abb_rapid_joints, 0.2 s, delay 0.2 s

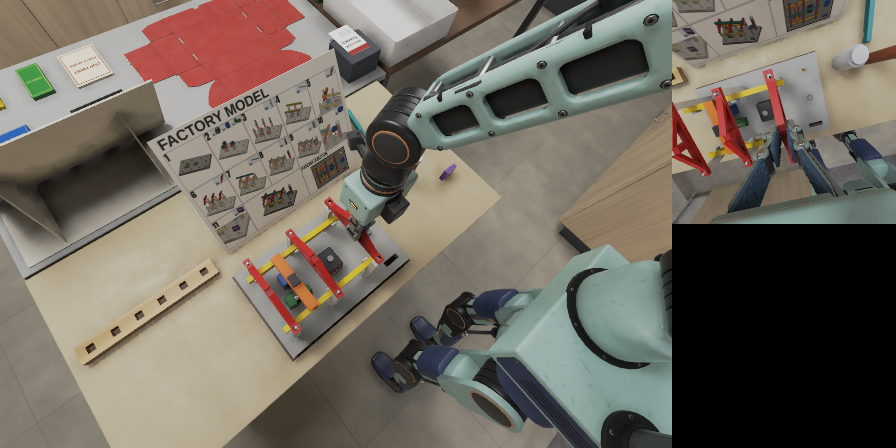R joints -33 26 -8 120 9 34 19, 396 184 188, -1 2 -100, -1 -100 -2, 11. Torso joints 455. Base. Camera 283 408 741, 24 -32 -92, -63 -77 10
MoveAbsJ [-32.7,25.8,-8.0,120.4,8.5,34.3,18.7], vmax, fine, tool0;
g_MoveTo 10.7;
Set_torso [454.6];
Set_base [0.0,0.0,0.0];

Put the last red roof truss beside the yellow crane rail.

MoveAbsJ [-32.4,27.0,-7.7,120.7,8.8,32.8,18.4], vmax, fine, tool0;
g_MoveTo 0.0;
Set_base [0.0,0.1,0.0];
